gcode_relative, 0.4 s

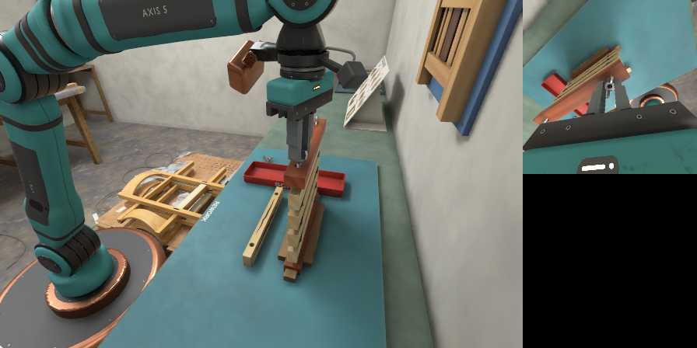R 801 75 1068, 0 0 -100, -33 -94 0, 17. Camera 889 -302 1270, -33 78 -54, 93 36 -4

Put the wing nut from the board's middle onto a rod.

G91 G1 X0.5 Y-0.4 Z-8.6 A0.0 B0.1 C-2.0 S0.2
